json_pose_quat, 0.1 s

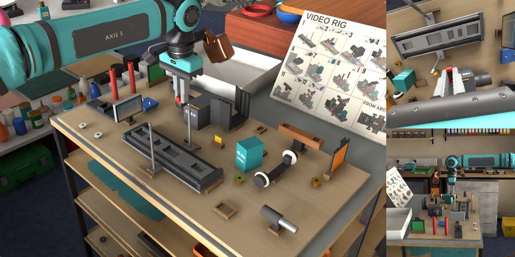R 610 -195 161, 0 0 -100, 30 95 0, 11. Base. Camera -151 -637 665, 73 39 -57, 47 -88 -1
{"arm": {"position": [0.610, -0.195, 0.161], "rotation": [0.001, 0.151, 0.989, -0.001], "gripper": 0.011}, "base": [0.000, 0.000, 0.000]}

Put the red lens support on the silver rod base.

{"arm": {"position": [0.567, -0.147, 0.131], "rotation": [0.000, 0.151, 0.989, 0.001], "gripper": 0.000}}
